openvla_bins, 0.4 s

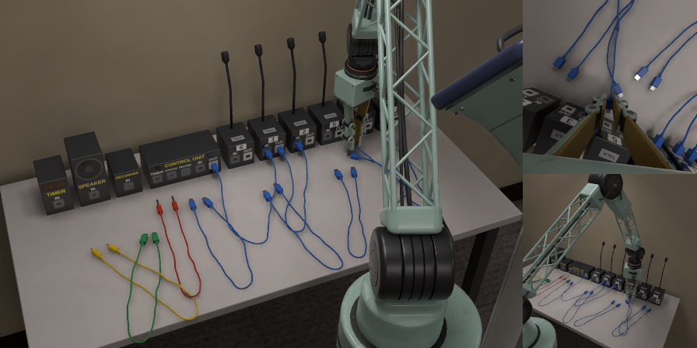R 269 -100 2068, 0 75 66, -78 41 -47, 14. Base. Camera 1317, 0 -76 -65

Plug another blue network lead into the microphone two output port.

87 118 103 128 151 148 0 128 128 128
